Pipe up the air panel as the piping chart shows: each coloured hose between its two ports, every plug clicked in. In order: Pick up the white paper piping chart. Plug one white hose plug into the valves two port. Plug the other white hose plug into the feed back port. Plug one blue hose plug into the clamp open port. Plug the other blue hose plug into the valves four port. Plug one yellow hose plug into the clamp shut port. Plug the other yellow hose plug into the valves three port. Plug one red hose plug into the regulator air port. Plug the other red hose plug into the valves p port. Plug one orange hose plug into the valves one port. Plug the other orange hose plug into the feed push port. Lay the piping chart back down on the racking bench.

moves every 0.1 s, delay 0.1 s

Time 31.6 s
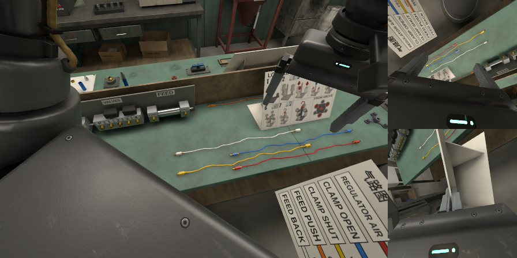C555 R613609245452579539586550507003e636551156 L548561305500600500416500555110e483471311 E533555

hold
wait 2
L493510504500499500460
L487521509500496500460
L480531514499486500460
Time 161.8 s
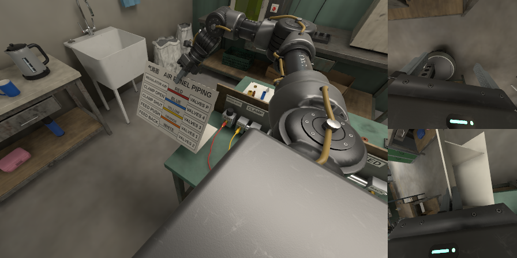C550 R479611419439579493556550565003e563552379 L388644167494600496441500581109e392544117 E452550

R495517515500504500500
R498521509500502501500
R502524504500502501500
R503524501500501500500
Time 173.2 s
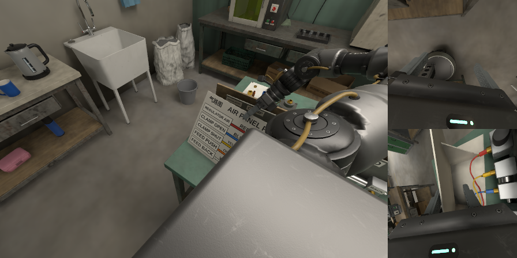C550 R555630379439578491553550568050e621544333 L388644167494600496441500581109e392544117 E452550

R498500498
R498500498
R499500498
R499500498
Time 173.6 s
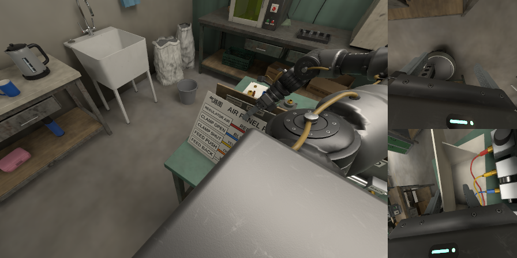C550 R555630378439578491553550568050e621544333 L388644167494600496441500581109e392544117 E452550

R499500498
R499500498
R499500498
R498500498
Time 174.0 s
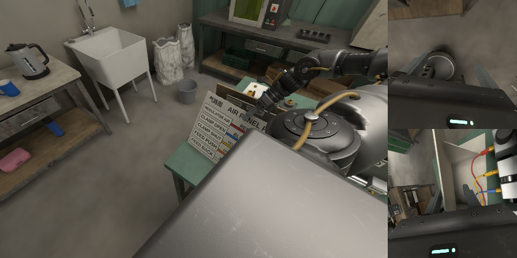C550 R554630377439578491553550568050e621544332 L388644167494600496441500581109e392544117 E452550

R498500497
R498500497
R498500497
R498500497
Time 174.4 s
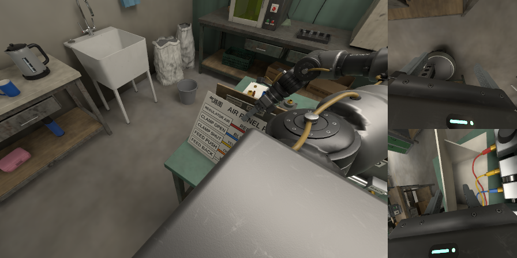C550 R553630376439578491553550568050e622544332 L388644167494600496441500581109e392544117 E452550

R498500497
R498500497
R498499497
R498499497
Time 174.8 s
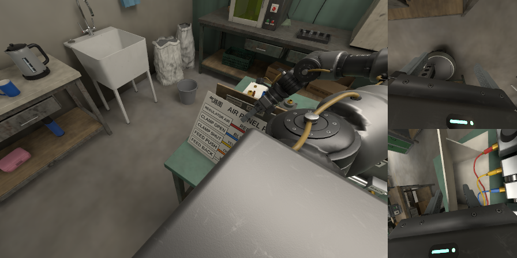C550 R553630375439578491553550568050e622544331 L388644167494600496441500581109e392544117 E452550

R498500497
hold
hold
hold
R501500499500502500490
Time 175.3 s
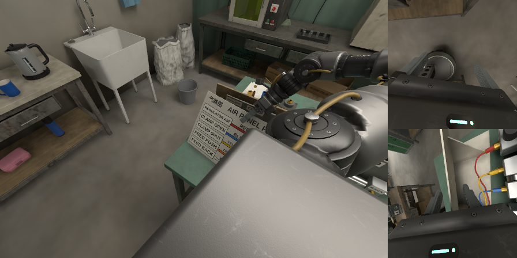C550 R552630374439578491553550568050e622544331 L388644167494600496441500581109e392544117 E452550

R502500499500505500475
R503500499500506500500
R503499499500506500500
hold
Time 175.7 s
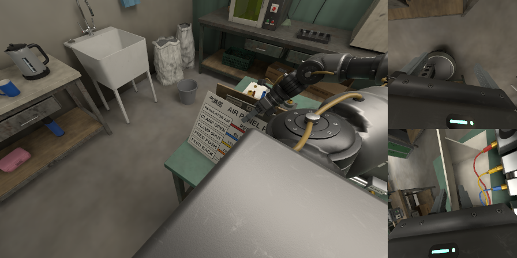C550 R553630374438578495558550564025e624544328 L388644167494600496441500581109e392544117 E452550

R501500499
hold
R500500500500500500475
hold
